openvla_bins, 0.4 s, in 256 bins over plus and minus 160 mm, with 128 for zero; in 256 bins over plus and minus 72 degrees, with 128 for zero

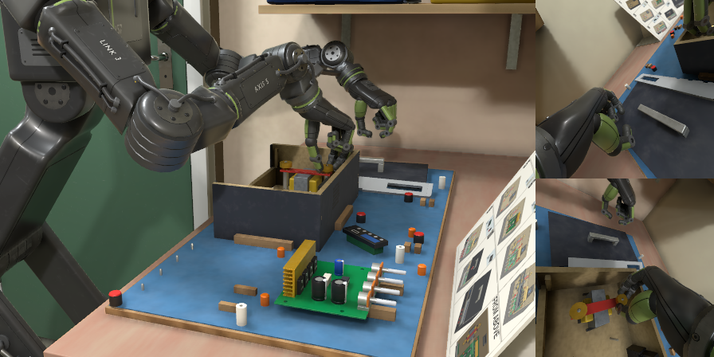R 111 -28 1122, 1 95 30, 86 -16 48, 15, tips 15 33 124, 24 62 125, 6 62 125, -10 41 58, -21 40 52. L 248 -89 1339, 12 98 16, -67 -4 74, 11, tips 18 -28 106, 18 -66 108, 6 -43 74, -10 -40 66, -22 -39 60. Base. Camera 390, -1 -96 -29

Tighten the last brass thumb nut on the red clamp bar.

128 128 128 127 124 127 1 127 119 132 129 133 130 128 132 131 128 128 128 128 128 128 128 128 128 128 128 128 30 128 128 128 128 128 128 128 128 128 128 128 128 128 128 128 128 128 128
